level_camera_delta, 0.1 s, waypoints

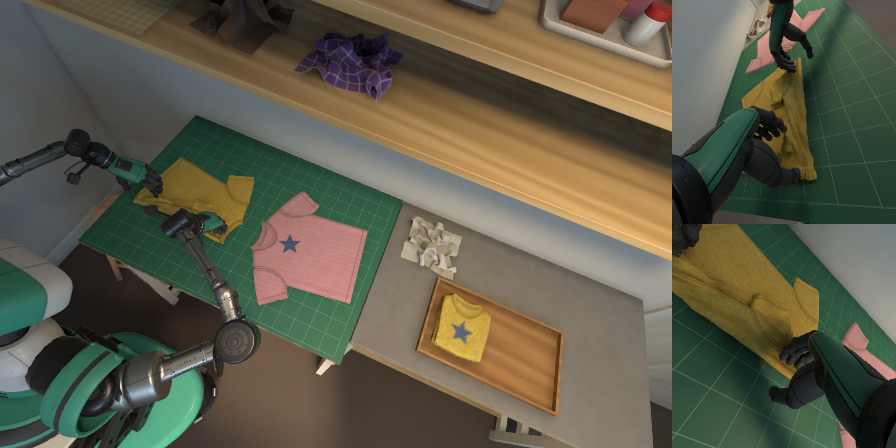R -299 984 473, -6 99 -16, 36 17 92, 44, tips 15 17 125, 21 76 125, 4 76 126, -12 77 122, -28 78 109. L -513 953 603, 2 100 -1, -100 2 7, 61, tips 15 -9 124, 21 -85 125, 4 -85 125, -13 -86 122, -28 -87 110. Base. Camera 1007, 10 87 48, 99 -12 0

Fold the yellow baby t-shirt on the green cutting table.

R501502500500500500501t500501500i500501500m500501500r500499500l500500500 L500510498500512500501t500500500i500500500m500500500r500500500l500500500 B500500500
